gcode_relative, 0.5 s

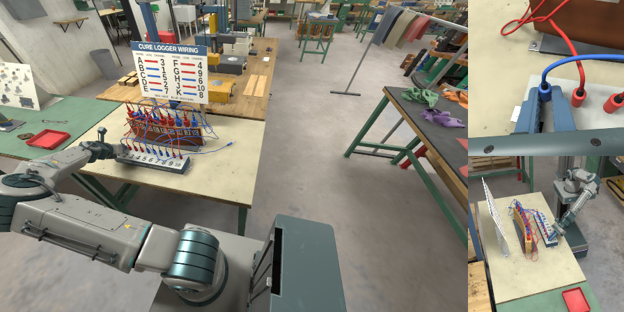R 649 -418 62, 21 -74 -63, -96 -27 -1, 12. Base. Head -77 47. Camera -59 73 680, 15 -66 -73, -97 -22 0

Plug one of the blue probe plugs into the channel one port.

G91 G1 X-1.2 Y3.0 Z1.7 A-0.1 B0.1 C0.0 S27.5
